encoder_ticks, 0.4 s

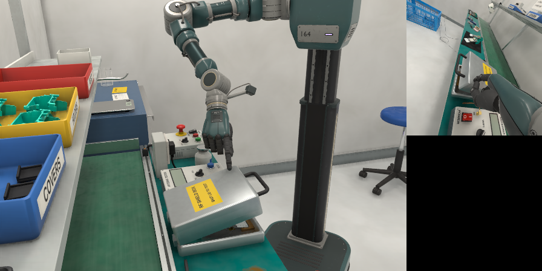R joints 84 48 -120 104 -142 29 -112, 526 -105 140, -4 10 -99, 91 42 0, 0, tips 33 78 94, 29 110 122, 5 40 64, -10 37 59, -22 37 54. Torso joints 794. Camera 1341 334 568, -79 -50 -36, -52 85 -3
2998,2592,686,3234,430,2383,768,0,33,78,94,29,110,122,5,40,64,-10,37,59,-22,37,54,794

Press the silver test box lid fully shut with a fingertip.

2978,2584,692,3230,407,2390,777,0,33,78,94,29,110,122,5,40,64,-10,37,59,-22,37,54,794
